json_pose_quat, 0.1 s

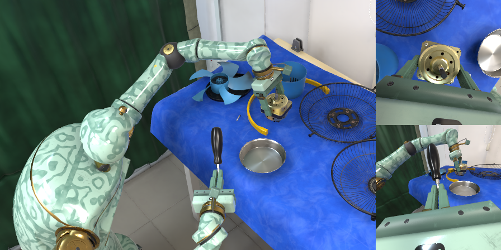R 570 38 153, 0 100 -4, 99 1 10, 5. L 726 409 89, 29 -16 -94, -49 -87 0, 84. Camera 741 -851 1253, -18 69 -70, 98 14 -12
{"right": {"position": [0.570, 0.038, 0.153], "rotation": [0.465, -0.481, -0.535, -0.515], "gripper": 0.005}, "left": {"position": [0.726, 0.409, 0.089], "rotation": [0.042, 0.954, -0.250, 0.162], "gripper": 0.084}}

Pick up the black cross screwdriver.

{"right": {"position": [0.569, 0.038, 0.154], "rotation": [0.465, -0.481, -0.534, -0.517], "gripper": 0.000}, "left": {"position": [0.711, 0.402, 0.103], "rotation": [0.028, 0.970, -0.170, 0.169], "gripper": 0.074}}
